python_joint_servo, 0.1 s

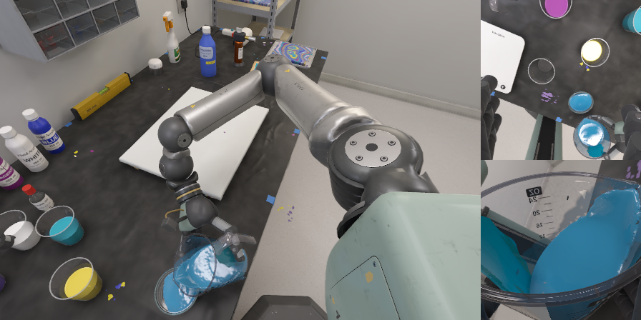R joints 66 76 -81 120 -65 49 153, 298 -191 88, -46 76 -46, 77 8 -64, 90, tips 0 -55 145, 23 54 147, 0 52 146, -23 50 146. L joints 139 -13 -128 61 -74 64 -113, 558 -57 324, 0 0 -100, 0 -100 0, 126, tips 0 76 145, 23 -74 147, 0 -74 147, -23 -74 147. Torso joints 647. Camera 274 -22 627, -3 -65 -76, -100 -2 5
right.servo_j([1.159, 1.318, -1.411, 2.090, -1.132, 0.859, 2.675])
right.gripper.move(0.090)
right.move_thumb(0.000, -0.055, 0.145)
right.move_index(0.023, 0.054, 0.147)
right.move_middle(0.000, 0.052, 0.146)
right.move_ring(-0.023, 0.050, 0.146)
left.servo_j([2.418, -0.234, -2.236, 1.061, -1.288, 1.124, -1.980])
left.gripper.move(0.126)
left.move_thumb(0.000, 0.076, 0.145)
left.move_index(0.023, -0.074, 0.147)
left.move_middle(0.000, -0.074, 0.147)
left.move_ring(-0.023, -0.074, 0.147)
torso.move(0.647)

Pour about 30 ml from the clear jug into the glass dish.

right.servo_j([1.157, 1.324, -1.408, 2.094, -1.123, 0.859, 2.665])
right.gripper.move(0.075)
right.move_thumb(0.000, -0.047, 0.146)
right.move_index(0.023, 0.049, 0.147)
right.move_middle(0.000, 0.045, 0.146)
right.move_ring(-0.023, 0.044, 0.146)
left.servo_j([2.418, -0.233, -2.235, 1.062, -1.288, 1.123, -1.980])
